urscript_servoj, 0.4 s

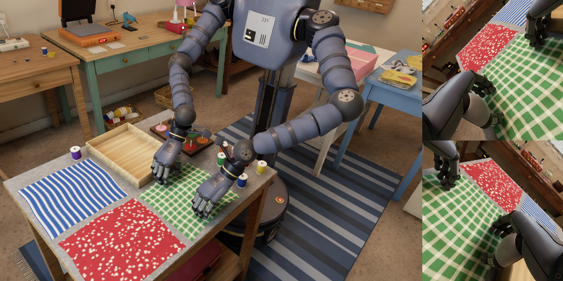R joints 50 1 -71 59 19 -56 54, 615 77 798, 1 4 -100, 98 21 1, 46, tips 15 16 124, 21 77 125, 4 77 125, -12 78 122, -27 80 109. L joints 61 46 -92 79 46 -32 46, 614 249 797, 0 -4 -100, -98 20 -1, 46, tips 15 -16 125, 21 -77 125, 4 -78 126, -12 -78 122, -28 -80 109. Torso joints 744. Base. Camera 1101 669 1525, -61 -53 -59, -69 72 7
servoj([0.8711, 0.0092, -1.2461, 1.0376, 0.3256, -0.9722, 0.9376]) # right
rq_move(134) # right
set_thumb([0.015, 0.016, 0.124]) # right
set_index([0.021, 0.077, 0.125]) # right
set_middle([0.004, 0.077, 0.125]) # right
set_ring([-0.012, 0.078, 0.122]) # right
set_little([-0.027, 0.080, 0.109]) # right
servoj([1.0684, 0.7958, -1.6113, 1.3830, 0.8036, -0.5593, 0.8090]) # left
rq_move(133) # left
set_thumb([0.015, -0.016, 0.125]) # left
set_index([0.021, -0.077, 0.125]) # left
set_middle([0.004, -0.078, 0.126]) # left
set_ring([-0.012, -0.078, 0.122]) # left
set_little([-0.028, -0.080, 0.109]) # left
set_torso([0.744])
set_base([0.000, 0.000, 0.0000])

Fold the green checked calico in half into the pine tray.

servoj([0.8675, 0.0072, -1.2471, 1.0316, 0.3214, -0.9657, 0.9394]) # right
set_ring([-0.013, 0.077, 0.122]) # right
set_little([-0.027, 0.081, 0.109]) # right
servoj([1.0529, 0.7939, -1.6028, 1.3837, 0.7650, -0.5536, 0.8324]) # left
rq_move(134) # left
set_thumb([0.015, -0.016, 0.124]) # left
set_base([0.000, 0.000, -0.0002])
